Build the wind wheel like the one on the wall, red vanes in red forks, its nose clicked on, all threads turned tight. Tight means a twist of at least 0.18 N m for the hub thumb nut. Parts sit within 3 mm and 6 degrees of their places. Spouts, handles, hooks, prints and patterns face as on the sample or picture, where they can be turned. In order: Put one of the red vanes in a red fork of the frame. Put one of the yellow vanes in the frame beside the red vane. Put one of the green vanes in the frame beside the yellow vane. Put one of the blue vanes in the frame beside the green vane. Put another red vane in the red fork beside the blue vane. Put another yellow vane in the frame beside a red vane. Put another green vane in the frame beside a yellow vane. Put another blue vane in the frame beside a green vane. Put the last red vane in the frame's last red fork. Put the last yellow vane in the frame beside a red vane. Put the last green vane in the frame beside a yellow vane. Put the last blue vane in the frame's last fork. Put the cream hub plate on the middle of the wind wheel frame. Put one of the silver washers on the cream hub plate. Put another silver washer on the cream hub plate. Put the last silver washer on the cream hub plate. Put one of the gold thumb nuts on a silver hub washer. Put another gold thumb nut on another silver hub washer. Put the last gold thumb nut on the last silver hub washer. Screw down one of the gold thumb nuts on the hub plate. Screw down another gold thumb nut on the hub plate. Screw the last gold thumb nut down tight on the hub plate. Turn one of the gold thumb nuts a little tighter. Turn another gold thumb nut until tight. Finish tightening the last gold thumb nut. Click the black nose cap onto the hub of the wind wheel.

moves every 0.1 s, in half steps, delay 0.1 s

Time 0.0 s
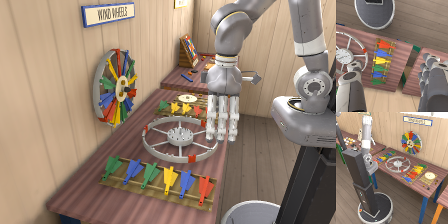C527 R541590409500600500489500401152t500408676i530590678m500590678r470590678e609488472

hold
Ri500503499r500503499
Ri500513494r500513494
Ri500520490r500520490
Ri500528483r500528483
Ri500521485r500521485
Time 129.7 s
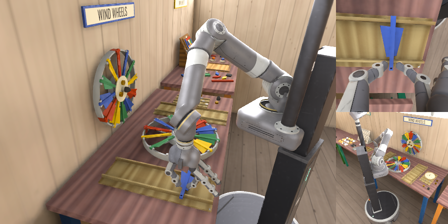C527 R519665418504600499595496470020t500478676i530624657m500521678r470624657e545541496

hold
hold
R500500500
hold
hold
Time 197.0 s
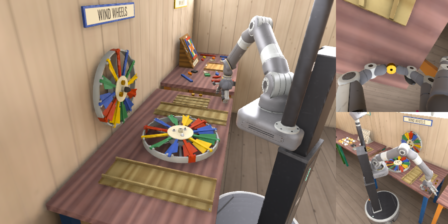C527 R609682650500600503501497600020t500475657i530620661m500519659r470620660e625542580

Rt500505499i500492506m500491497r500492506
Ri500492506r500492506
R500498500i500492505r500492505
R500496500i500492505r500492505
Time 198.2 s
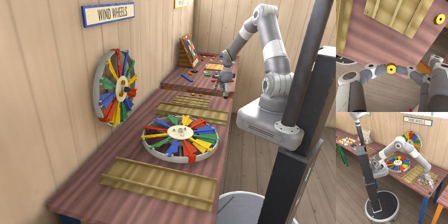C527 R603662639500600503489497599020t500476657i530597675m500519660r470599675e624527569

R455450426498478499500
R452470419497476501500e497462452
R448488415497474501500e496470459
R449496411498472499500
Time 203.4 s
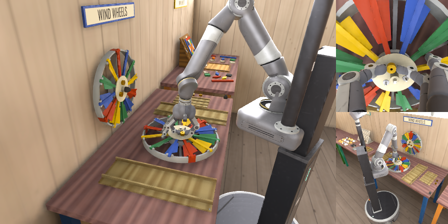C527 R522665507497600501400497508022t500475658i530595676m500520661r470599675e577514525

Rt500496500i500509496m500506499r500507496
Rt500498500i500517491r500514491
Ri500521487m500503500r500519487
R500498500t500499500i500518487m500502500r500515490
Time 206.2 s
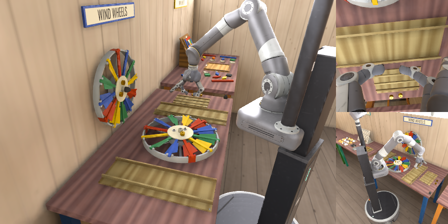C527 R542652608498600501410498544034t500470657i530625657m500528660r470624657e604522560

R517500602502512501500
R517500602502510501500e507544543
R517500602502510501500
R519502603502512501500
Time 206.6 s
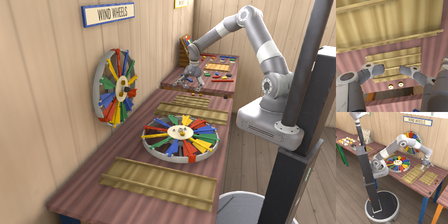C527 R546652631498600501414498551034t500470657i530625657m500528660r470624657e605532569

R518504600503512499500
R517512595503510499500
R516530590502510501500
R513548581502508501500
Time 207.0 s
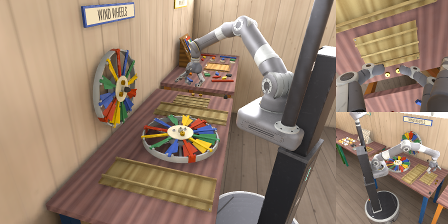C527 R550653654498600501419498559034t500470657i530625657m500528660r470624657e603545579

R513562574502508501500
R511568566502506501500
R509562549503504499500
R505552531503504499500
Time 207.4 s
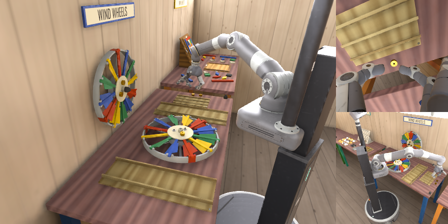C527 R553666670498600501423498563034t500470657i530625657m500528660r470624657e599567587

R499538513
R499526506
R499512502
hold
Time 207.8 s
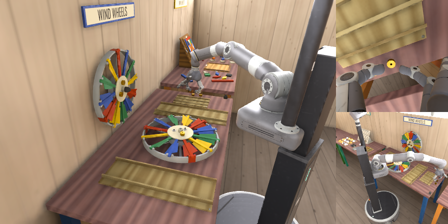C527 R554675675498600501424498565034t500470657i530625657m500528660r470624657e597578589

hold
hold
hold
R502506501
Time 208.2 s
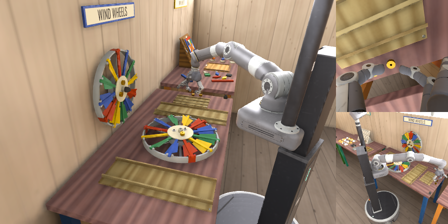C527 R554676675498600502424498565034t500470657i530625657m500528660r470624657e597578589

R502512501
R503520499
R501522498
R501520498
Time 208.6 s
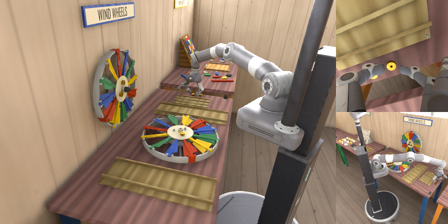C527 R554679675498600502424498565034t500470657i530625657m500528660r470624657e597579589

R500514500
R500508500
hold
Rt500500501
hold
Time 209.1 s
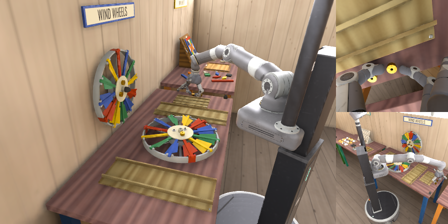C527 R554681675498600502424498565034t500471657i530625657m500527660r470624657e597581589

Rt500504501m500496500
Rt500505501m500495500
Rt500504500m500495500
Rt500503500m500495500
Rt500503500m500495500
Rm500499500
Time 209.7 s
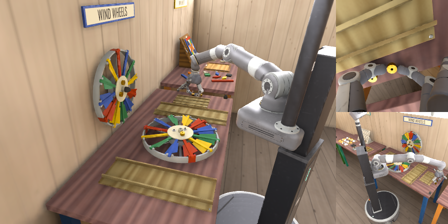C527 R554681674498600502424498565024t500475658i530625657m500522660r470624657e597581589

Rt500499500m500498499
Rt500501499i500497503m500495497r500497503
Rt500503498i500493506m500491496r500493505
Rt500504498i500493506m500490496r500493506
Rt500505498i500492506m500490496r500492506
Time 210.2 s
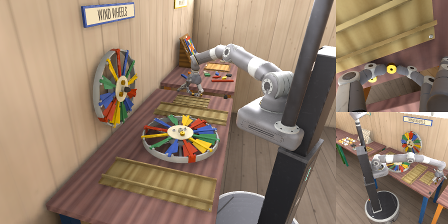C527 R554681674498600502424498565021t500475657i530622659m500520660r470622659e597581589

Rt500506498i500492506r500492506
Ri500492506r500492505
R500500500i500492506r500492505
R500496500i500492505r500492505
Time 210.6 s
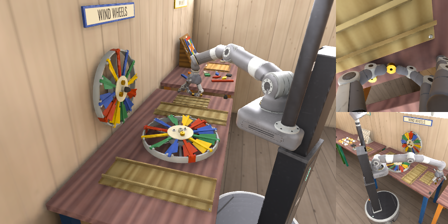C527 R554681675498600502424497565020t500476657i530616665m500519659r470612667e597581589

R501486498i500492505r500492505
R500472496500498500500i500492505r500492504
R496454484500494500500i500492505r500492504
R491436467498490499500i500492505r500493504
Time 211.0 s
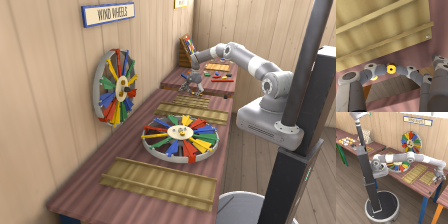C527 R554678674498600502424497564020t500476657i530608670m500519660r470602672e598578589

R487426446498482499500e518408480
R481424432498478499500e521400471
R481426425501476498500e518402464
R480434419499474497500
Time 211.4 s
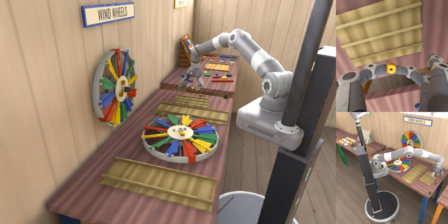C527 R551661661498600502415497552020t500476657i530600675m500519660r470596676e603552582

R477454411498470499500
R474474404498468499500
R475488398498466499500
R472496396498466499500
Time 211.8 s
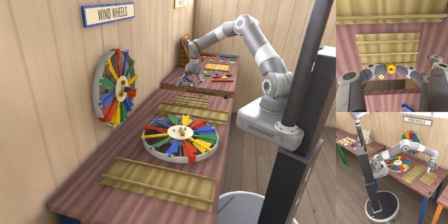C527 R546653644498600502406498534020t500476657i530600675m500519660r470595676e605540575

R473500395497466498500
R471500394497464498500
R473500395498466499500
R473498395497466501500
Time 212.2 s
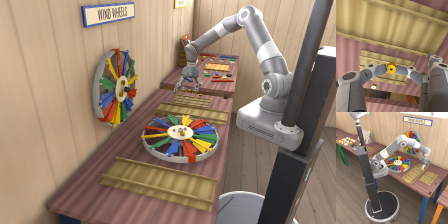C527 R540652620499600501400499507020t500476657i530600675m500519660r470595676e605529567

R473498395497464501500e501472475
R473500395500464500500e496476475
R473500395500466500500
R473500395498466499500
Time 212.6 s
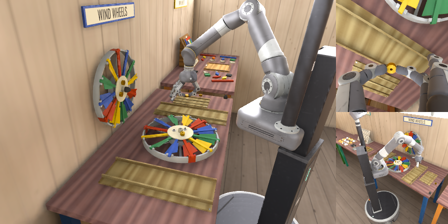C527 R534652597498600500402498480020t500476657i530600675m500519660r470595676e604522560

R472498396498466499500
R473500395497466501500
R473498395497464501500
R473500395498464499500
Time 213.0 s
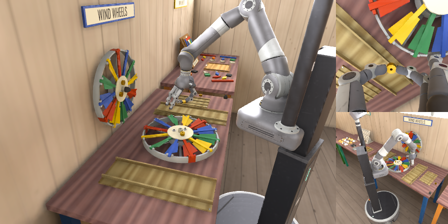C527 R527652573498600500411498454020t500476657i530600675m500519660r470595676e600518553

R473500395500466500500
R473500395499466502500
R475498396497466501500
R475500396498466499500
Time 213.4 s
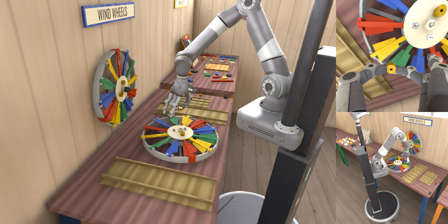C527 R521652549498600499427498432020t500476657i530600675m500519660r470595676e595516547

R472506396500466500500e466508487
R473514402499468502500e461514492
R480528422497474501500
R487540442497480501500
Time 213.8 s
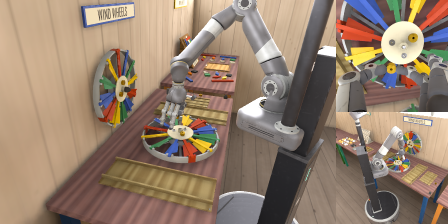C527 R515654526499600499447498415020t500476657i530600675m500519660r470595676e587518544

R491538467499488502500
R496526486t500506497m500492497r500499500
R501512498
hold
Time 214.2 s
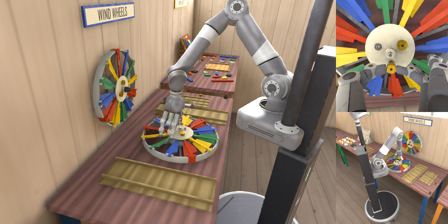C527 R513662518499600498456498410020t500476657i530600675m500519660r470595676e579522543

R500500500
hold
hold
hold
R498502499
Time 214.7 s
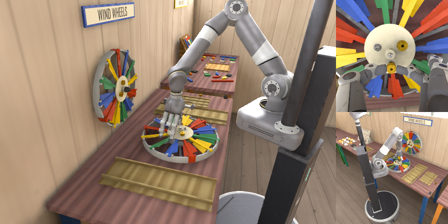C527 R513662518498600498456497410020t500476657i530600675m500519660r470594676e579522543

R497504498
R498506499
R498508499
R500508500
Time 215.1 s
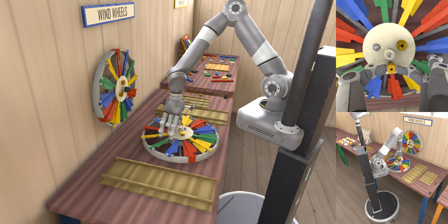C527 R512663518499600498456497410020t500476657i530600675m500519660r470594676e578523543

R499508502
R500508500
R500506500
hold
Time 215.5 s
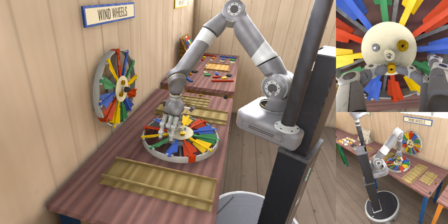C527 R512665518499600498456497410020t500476657i530600675m500519660r470594676e576524543

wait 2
Rt500503499m500495498
Rt500500499m500499500
R498498499t500499500m500501500
R500498500t500497500m500503500
R500498500t500497500m500504500
Rt500496500i500507496m500506499r500509496
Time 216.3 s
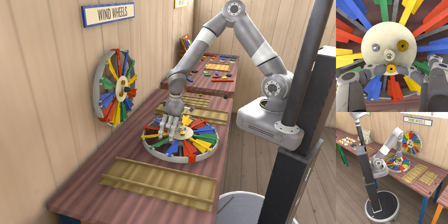C527 R512665518498600498456497410026t500473657i530600675m500522661r470594676e576524543

Ri500514491r500519489
Rt500499501i500518488m500503500r500520488
R500498500i500516488m500502500r500518488
R500486500i500511491r500513491
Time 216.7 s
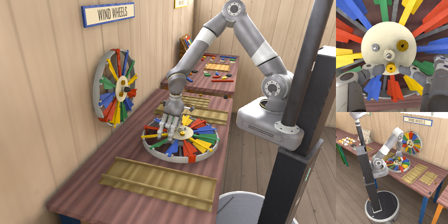C527 R512665518498600498456497410032t500471658i530615665m500526660r470613666e576524543

R501470503i500507494r500509493
R506458510500502500500
R510452522500506500500
R517458547501512498500i500501499r500503497
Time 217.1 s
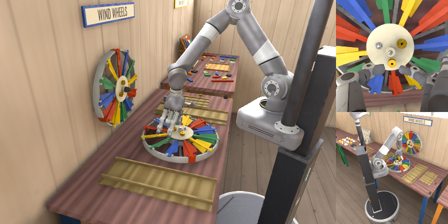C527 R513658519498600498454497411033t500471658i530624658m500527660r470622659e580521543

R524470571499518497500
R531486591498524499500t500499500
R536496599500528500500
R537500600501528498500
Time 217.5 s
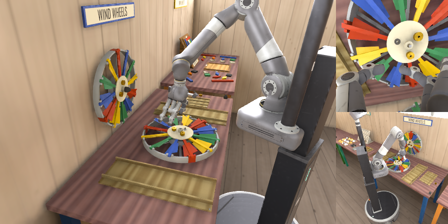C527 R519652536498600498441497419033t500471658i530624657m500527660r470622660e591516545

R536500602501526498500
R535500603500528500500e538504526
R536500602500528500500e535506527
R536500599501526498500e528506523
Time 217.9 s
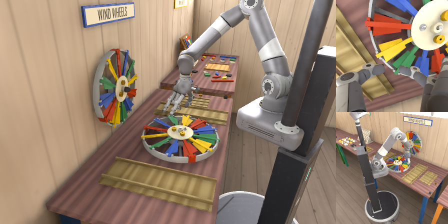C527 R527652559498600498425497434034t500470658i530624657m500527660r470622660e599516550

R536500599503526499500e525508521
R535500601503528499500
R536500602500528500500
R536500602500528500500
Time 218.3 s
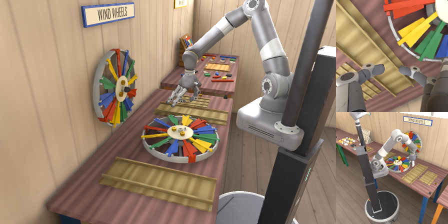C527 R535652581498600499413498451034t500470658i530624657m500527660r470622660e606518555

R536502602503528499500
R535500601503526499500
R535500601500526500500
R537500600500528500500
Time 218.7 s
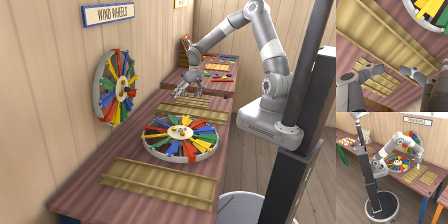C527 R543652604498600499405498470034t500470658i530624657m500527660r470622660e610522561

R537500600502528501500
R535500601502526501500
R535500601501526498500e510536535
R535500601501528498500
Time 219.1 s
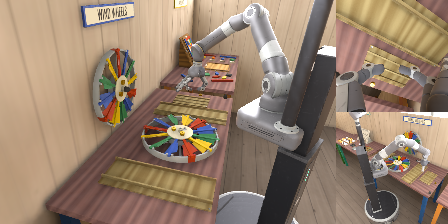C527 R551652626498600499400498491034t500470658i530624657m500527660r470622660e613528568

R536500602502528501500
R534504598502526501500
R535510596502526501500
R530528589502524501500
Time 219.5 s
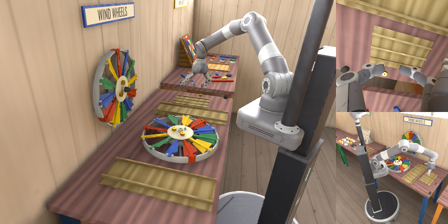C527 R561653651497600500401498515034t500470658i530624657m500527660r470622660e613541578

R529546581503522499500
R526562575503520499500
R522568566502518501500
R516564548502512501500
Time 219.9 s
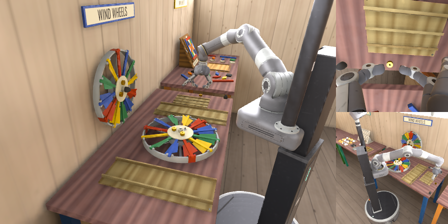C527 R566664666498600500404498529034t500470658i530624657m500527660r470622660e611554585

R510554531503508499500
R504540514
R500526504
R500512500
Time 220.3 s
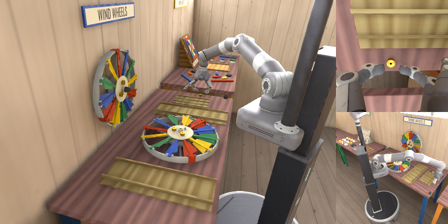C527 R568675672498600500406498535034t500470658i530624657m500527660r470622660e609568590

hold
hold
hold
hold
R500506500
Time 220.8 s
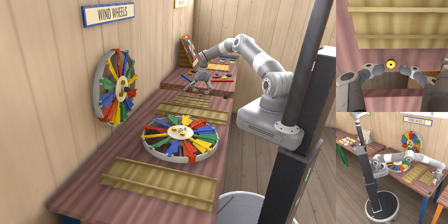C527 R568676672498600501406498534034t500470658i530624657m500527660r470622660e609568590

R501514498
R501520498
R501522498
R500520500
